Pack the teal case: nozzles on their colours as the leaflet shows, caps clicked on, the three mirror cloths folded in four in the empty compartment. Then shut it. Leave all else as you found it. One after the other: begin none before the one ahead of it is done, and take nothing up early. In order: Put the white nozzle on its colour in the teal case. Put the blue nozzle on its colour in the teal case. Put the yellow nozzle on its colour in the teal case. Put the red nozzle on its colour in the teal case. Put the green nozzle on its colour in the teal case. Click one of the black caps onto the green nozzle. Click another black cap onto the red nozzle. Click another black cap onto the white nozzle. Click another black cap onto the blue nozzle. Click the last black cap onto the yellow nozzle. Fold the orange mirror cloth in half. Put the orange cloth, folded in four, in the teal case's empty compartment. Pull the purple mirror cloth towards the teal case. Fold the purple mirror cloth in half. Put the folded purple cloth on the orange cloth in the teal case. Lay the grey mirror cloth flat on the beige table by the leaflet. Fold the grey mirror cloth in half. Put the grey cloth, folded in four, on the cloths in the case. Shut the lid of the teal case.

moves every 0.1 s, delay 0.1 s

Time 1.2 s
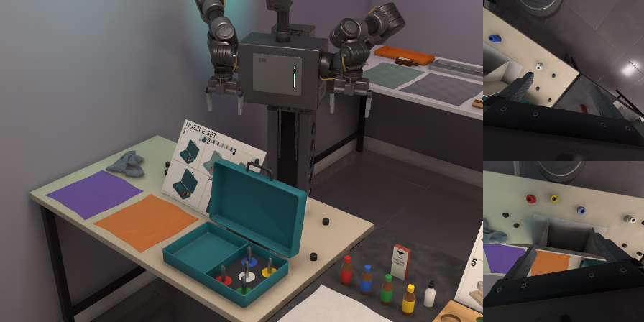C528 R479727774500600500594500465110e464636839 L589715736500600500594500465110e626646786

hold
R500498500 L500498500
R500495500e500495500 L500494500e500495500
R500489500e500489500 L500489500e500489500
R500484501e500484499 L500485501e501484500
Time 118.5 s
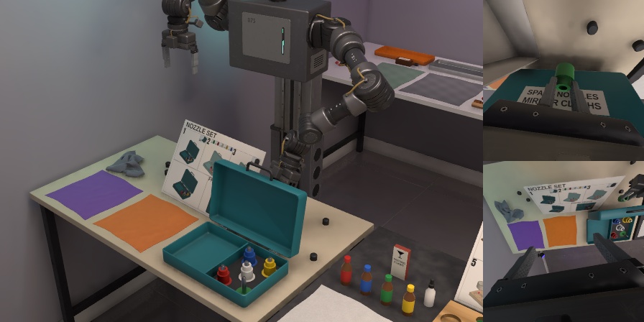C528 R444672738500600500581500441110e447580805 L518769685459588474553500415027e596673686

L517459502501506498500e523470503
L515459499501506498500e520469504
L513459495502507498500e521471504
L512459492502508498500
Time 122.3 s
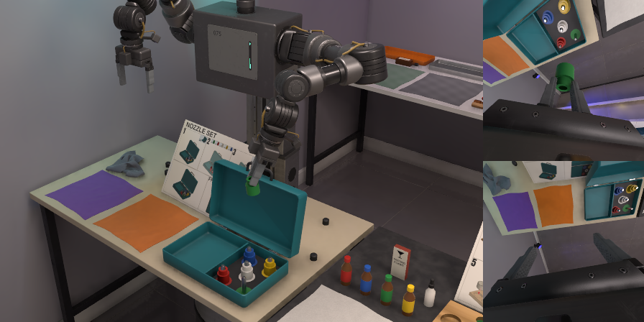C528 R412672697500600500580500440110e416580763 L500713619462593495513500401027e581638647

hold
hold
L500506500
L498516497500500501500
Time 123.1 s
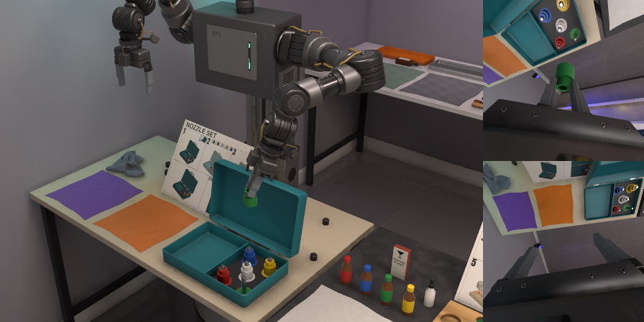C528 R412672696500600500580500440110e416580763 L498723617460592495513500401027e580643646

L497536494499499503500
L496536494499499503500e493518497
L495537493499500503500e492517496
L495537493499500503500
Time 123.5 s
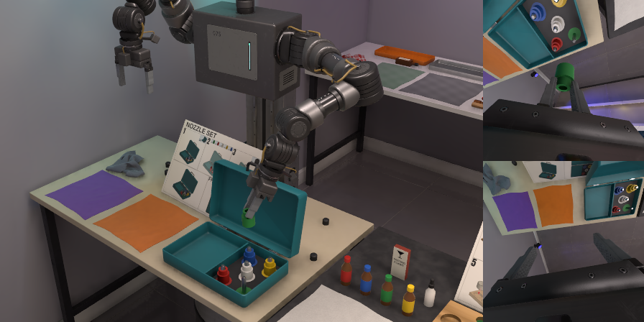C528 R412672697500600500580500440110e416580763 L496739615457590494513500401027e577652645

L496537494499500503500
L496535494499500503500
L497532494499500503500
L497527495
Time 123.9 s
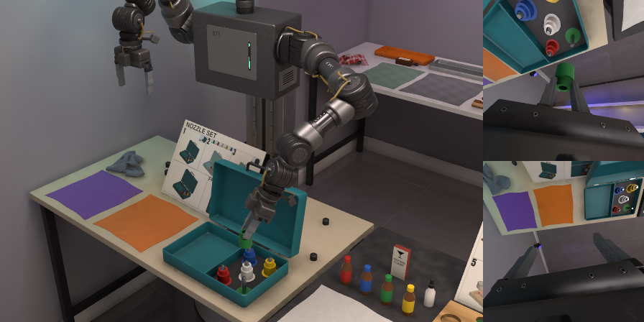C528 R412672696500600500580500440110e416580763 L494755612453588494513500401027e573661643

L497520497499499502500
L498514498
L499507499
hold
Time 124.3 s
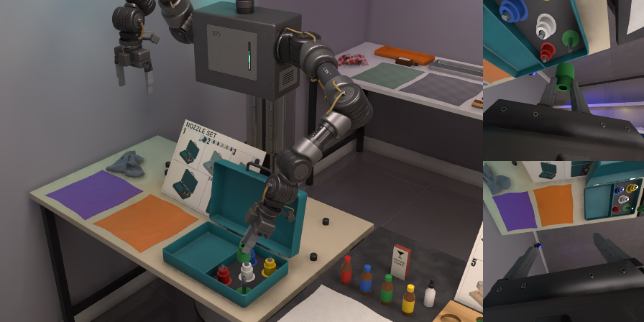C528 R412672696500600500580500440110e416580763 L493764610451587493514500401027e571668643

hold
hold
L500504500
L500509500
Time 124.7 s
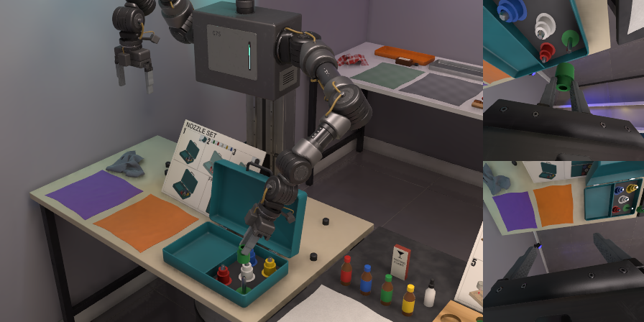C528 R412672696500600500580500440110e416580763 L493765610451587493514500401027e570668643

L500515499e493506499
L500518499
L500521499
L500520500500501500500
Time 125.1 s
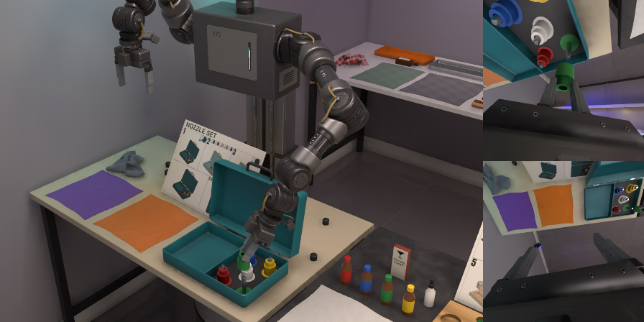C528 R412672696500600500580500440110e416580763 L493772609451587493514500401027e568671643

L500515499
L500509500
L500504500
hold
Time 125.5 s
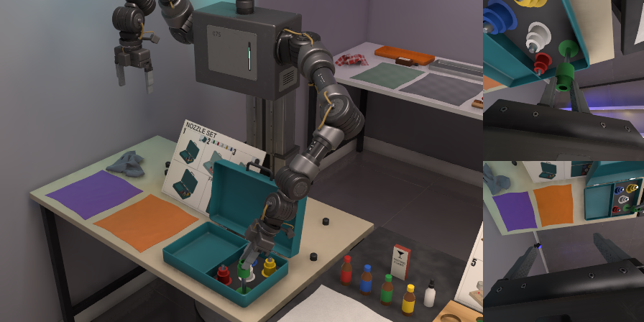C528 R412672696500600500580500440110e416580763 L493778609450587493513500401027e565676644

hold
hold
L500501500
L500503500
L500505501
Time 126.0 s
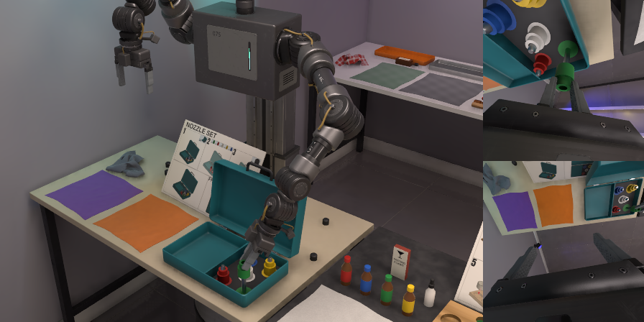C528 R412672696500600500580500440110e416580763 L493778609450587493513500401027e565676644

L500505501
L500506500
L500506500
L500506501
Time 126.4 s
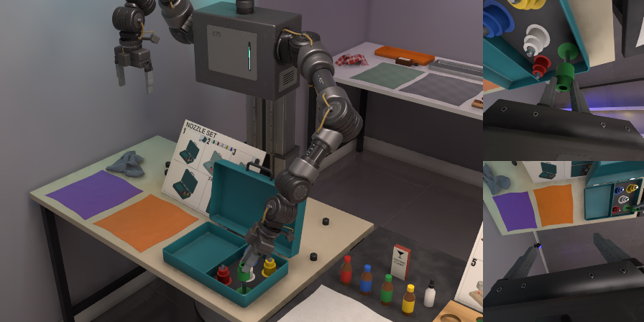C528 R412672696500600500580500440110e416580763 L493781609450587493513500401027e564678644

L500505501
L500505500
L500505500
L500505500
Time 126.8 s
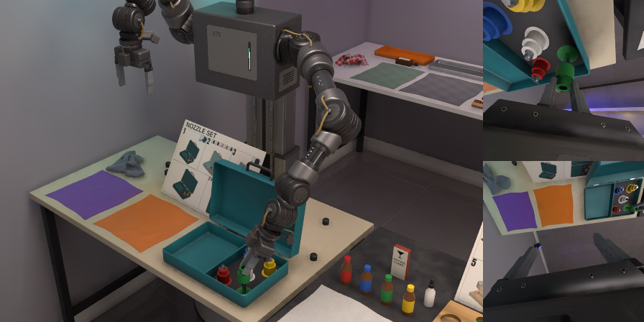C528 R412672696500600500580500440110e416580763 L493783609450587493513500401027e563679644

L500506500
L500505500
L501505501
L501505501
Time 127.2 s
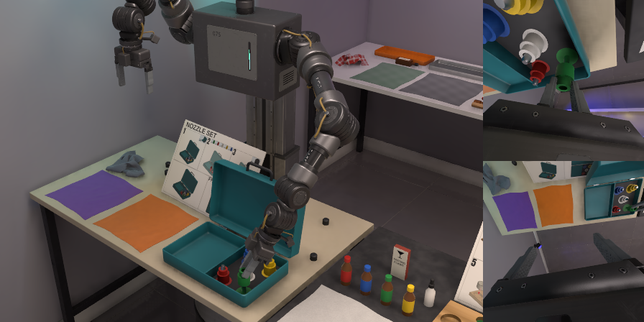C528 R412672696500600500580500440110e416580763 L493786609450587493513500401027e562682645

L500506500
L500506500
L500505500
L500505500
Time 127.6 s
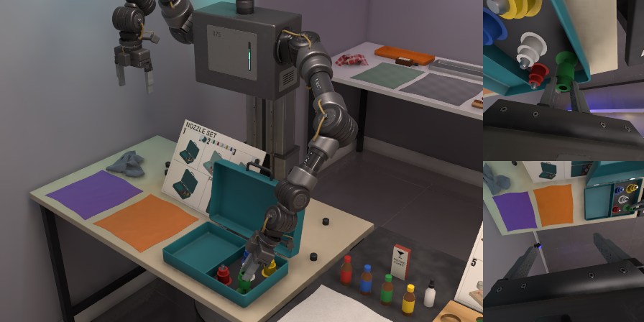C528 R412672696500600500580500440110e416580763 L493788609450587493513500401027e561684645

L500505501
L500505501
L500506500
L500506500
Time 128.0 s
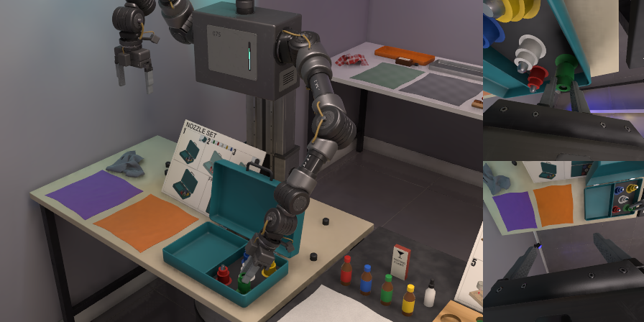C528 R412672696500600500580500440110e416580763 L493791609450587493513500401027e560685645

L500505500
L500505500
L500505501
L500505501
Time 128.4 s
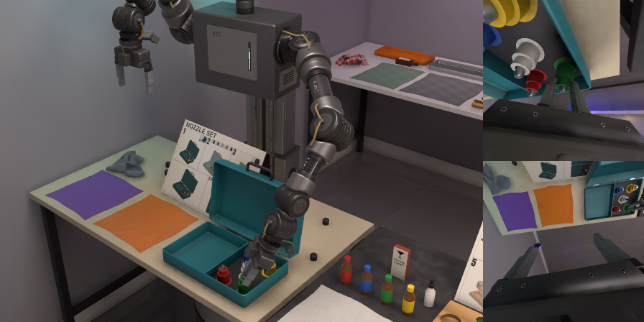C528 R412672696500600500580500440110e416580763 L493793609450587493513500401027e559687646

L500505500
L500505500
L500504500
hold
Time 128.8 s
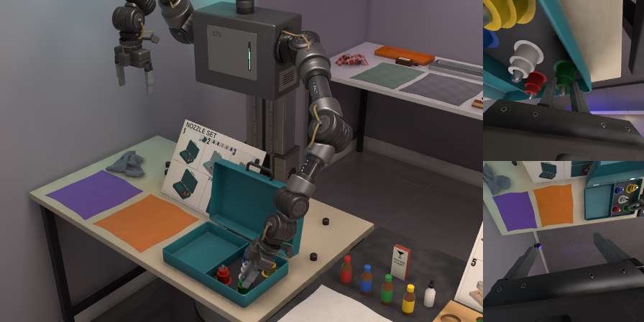C528 R412672697500600500580500440110e416580763 L493795609450586493513500401027e558689646

L500500500
hold
hold
hold
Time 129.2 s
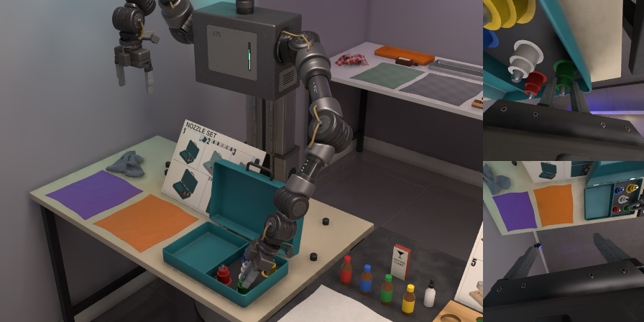C528 R412672696500600500580500440110e416580763 L493795609450587493513500401027e558689646

hold
hold
L500500500501500500512
hold
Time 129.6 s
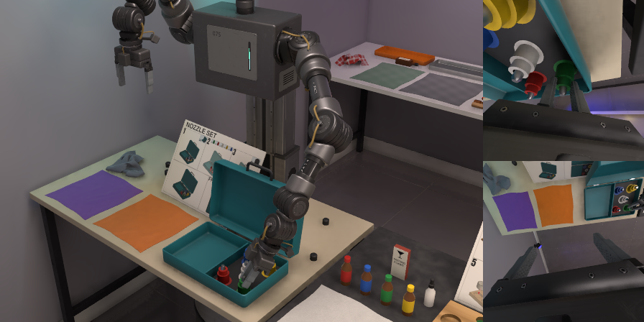C528 R412672697500600500580500440110e416580763 L493795609450587493513500401027e558689646

hold
hold
L500500501
hold
hold
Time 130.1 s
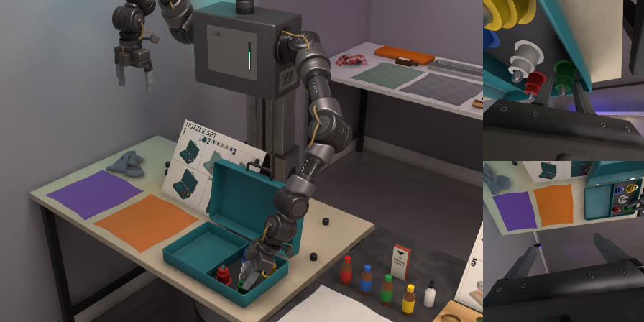C528 R412672696500600500580500440110e416580763 L493795609450587494513501401039e558689646

hold
L505491501
L510482501
L516474500
L521471500500500499506
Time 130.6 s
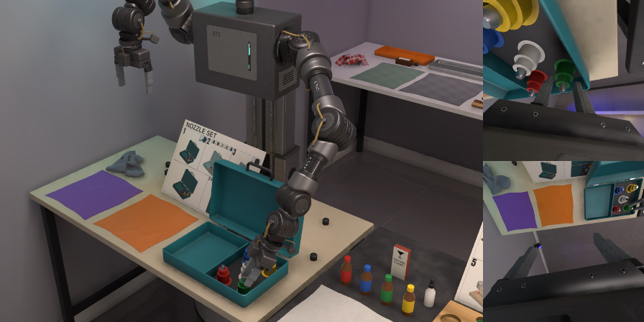C528 R412672696500600500580500440110e416580763 L495791609450587494513500401039e561686646

L526469495500500496500
L529471492501500492500
L532471490502500490500
L534471490502500490500e510470498
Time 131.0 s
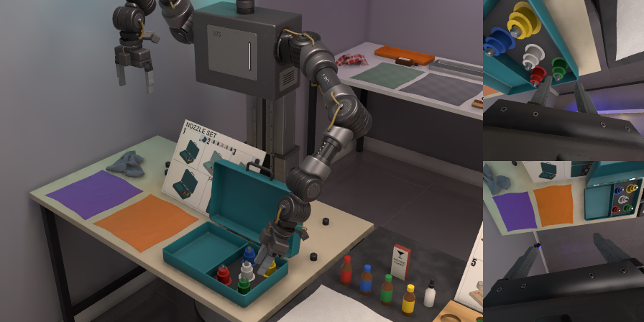C528 R412672697500600500580500440110e416580763 L506779607456589493513499401045e571675645

L536472493502500490500
L539474497502500490500
L542479503502499491500
L542484509501500492500
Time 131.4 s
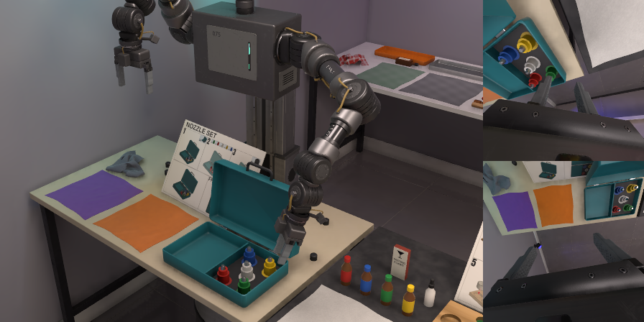C528 R412672696500600500580500440110e416580763 L521767604469595495514499401045e577663645

L542490516501500494500
L541494521501500496500
L540498524501500497500
L539501527501500497500
